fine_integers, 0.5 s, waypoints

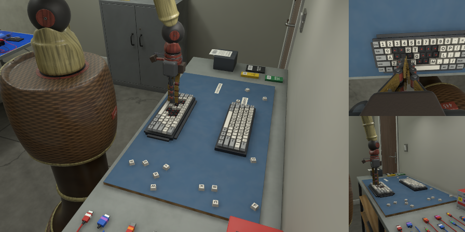R 419 104 60, 0 0 -100, -23 -97 0, 0. Base. Camera 532 -876 657, -9 82 -57, 99 11 0
41928,10350,6038,31174,-3672,-64,0,0,0,0

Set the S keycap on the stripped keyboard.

59806,15456,7627,31047,-4641,-8,2800,14,5,0
